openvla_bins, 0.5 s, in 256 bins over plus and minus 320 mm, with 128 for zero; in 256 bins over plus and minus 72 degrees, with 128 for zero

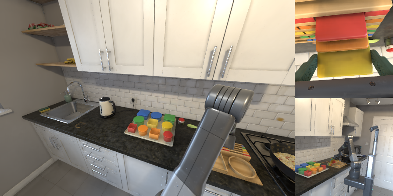R 498 298 758, 27 26 93, -94 -14 31, 101. Base. Camera 691, 0 -92 -40

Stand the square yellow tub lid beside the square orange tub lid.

128 133 130 128 128 128 218 128 128 128
